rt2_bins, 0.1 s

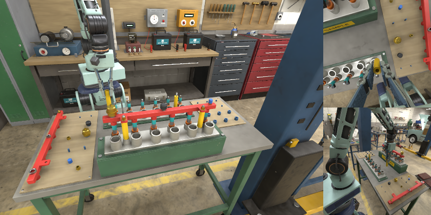R 457 -42 210, 0 -1 -100, -25 -97 1, 20. Base. Camera 1176 -174 567, -72 43 -54, 50 87 3

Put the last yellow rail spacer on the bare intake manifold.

0 123 142 134 128 128 128 255 128 128 128
